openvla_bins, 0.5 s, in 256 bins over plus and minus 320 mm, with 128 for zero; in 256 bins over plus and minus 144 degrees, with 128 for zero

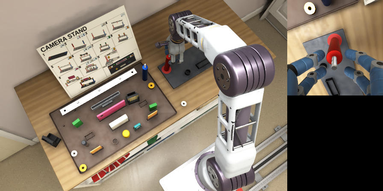R 135 -184 1087, -1 34 94, -25 -91 33, 34, tips 18 -25 147, 18 25 147, -18 25 147, -18 -25 147. Camera 1097, 0 -34 -94

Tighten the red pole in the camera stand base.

123 123 129 128 110 78 69 128 128 128 128 128 128 128 128 128 128 128 128
